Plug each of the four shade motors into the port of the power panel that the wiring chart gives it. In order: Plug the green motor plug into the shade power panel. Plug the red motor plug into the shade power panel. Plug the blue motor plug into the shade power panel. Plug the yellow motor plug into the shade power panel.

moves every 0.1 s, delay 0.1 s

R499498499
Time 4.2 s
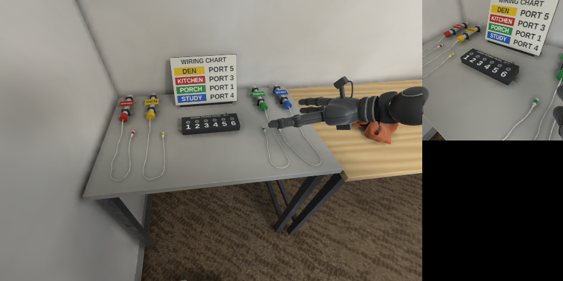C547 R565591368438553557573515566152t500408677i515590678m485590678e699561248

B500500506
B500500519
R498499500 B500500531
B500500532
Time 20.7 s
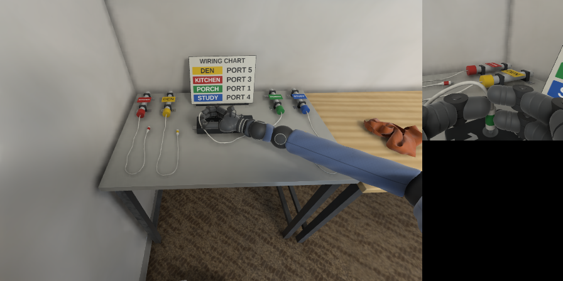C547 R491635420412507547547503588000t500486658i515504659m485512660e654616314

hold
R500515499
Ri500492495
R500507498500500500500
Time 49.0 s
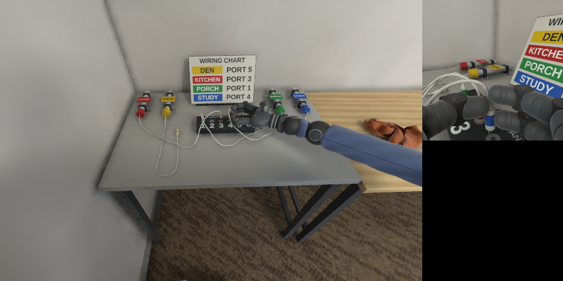C547 R523630420412509546547506588001t500485659i515504660m485512661e673598300

R498500500
R497502502
R497503502501500501500m500495498
R497503502t500505497i500497498m500495497
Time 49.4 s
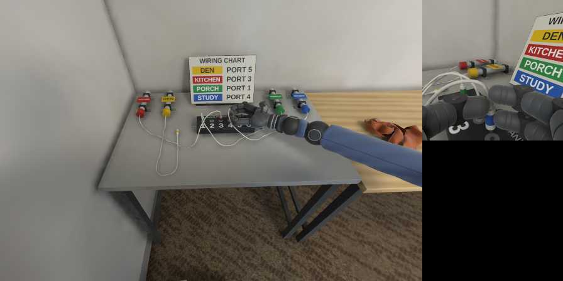C547 R522631420412508546547506588000t500485659i515504660m485512661e672599300

R498504501501500501500m500494497
R499504500t500506497i500496498
R499505499
R498504499
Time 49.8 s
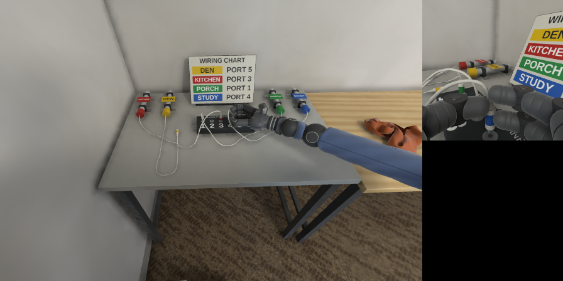C547 R522633421412507546547505588000t500486659i515504660m485512661e671601300

R499503499m500494497
R499501499
R500501499
R499502499
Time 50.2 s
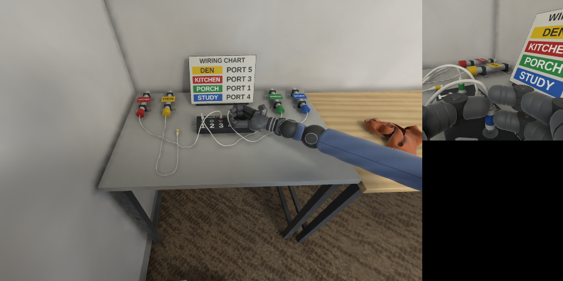C547 R522634421412507546547505588000t500486659i515504660m485512661e671602300

R499503499t500508496i500495497m500493497
R499504499t500509495i500494496m500492496
R500504499t500510494i500493496m500491495e500499501
R500505499t500511494i500492496m500490495
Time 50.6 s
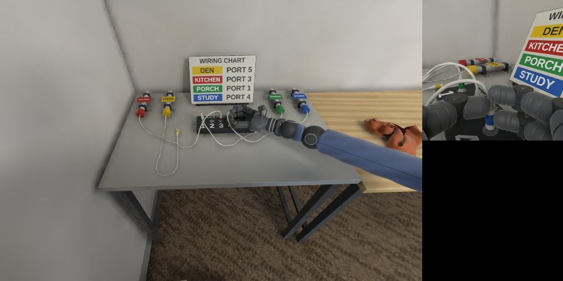C547 R522635421412507546547505588000t500486659i515504660m485512661e671602301

R499506500
R499508499t500512493i500492495m500490495
R499508499m500489495
R500506499t500513492i500491494m500489494
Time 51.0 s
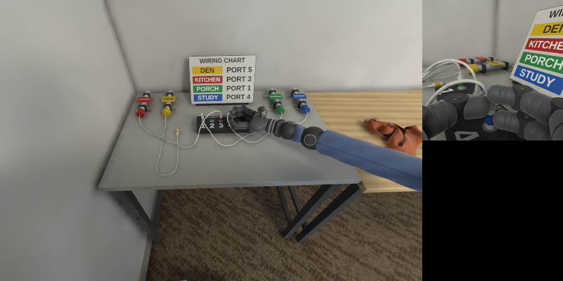C547 R522637421412507546547505588000t500486659i515503660m485511660e670602301

R500507499
Rm500488494
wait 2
R499504499t500515491i500489493m500487493
R499502499i500490493
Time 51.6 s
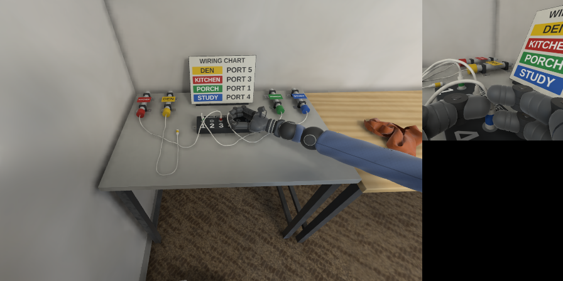C547 R522637422412507546547505588000t500486659i515503660m485511661e670602301

Rt500509493i500496496m500492495
Rt500499497i500509499m500502498
Rt500492499i500517500m500509499
R500502499t500491500i500518501m500510500
